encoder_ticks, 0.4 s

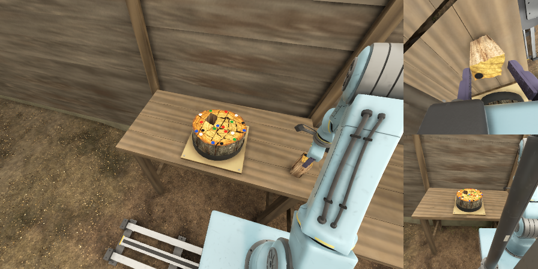R joints 1 36 -20 115 12 38 66, 498 -127 127, 0 -1 -100, -93 36 0, 62. Torso joints 532. Base. Camera 12 205 733, 59 17 -79, 27 -96 0
2055,2454,1815,3361,2181,2478,2794,62,532,0,0,2048

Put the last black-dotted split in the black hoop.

2055,2453,1815,3363,2182,2476,2794,22,532,0,0,2048
